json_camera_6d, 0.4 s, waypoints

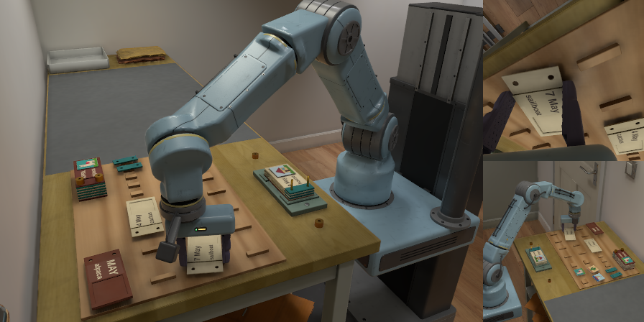R -89 156 663, 0 89 45, -99 5 -10, 57. Camera 1247, -1 -89 -45
{"arm": {"position": [-0.089, 0.156, 0.663], "rotation": [0.114, 0.446, -0.888, -0.993, 0.052, -0.101], "gripper": 0.057}}

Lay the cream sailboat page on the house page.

{"arm": {"position": [-0.068, 0.099, 0.664], "rotation": [0.114, 0.446, -0.888, -0.993, 0.052, -0.102], "gripper": 0.053}}
